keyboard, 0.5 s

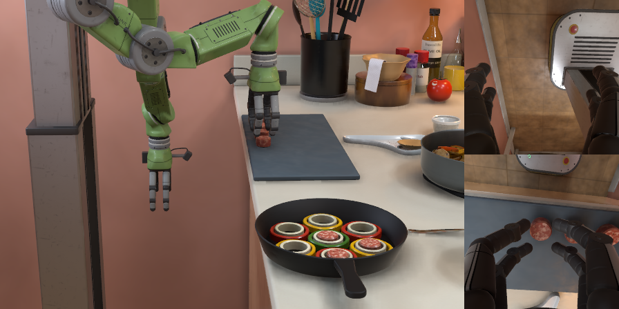R 73 486 1688, 0 100 1, -17 -1 99, 27, tips 19 -21 146, 18 21 146, -18 21 146, -18 -21 146. L -202 777 1987, 0 100 0, 4 0 -100, 126, tips 18 74 147, 18 -74 147, -18 -74 147, -18 74 147. Base. Camera 1455, 0 31 95, 100 0 0

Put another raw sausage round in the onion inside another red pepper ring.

R> d1 f18
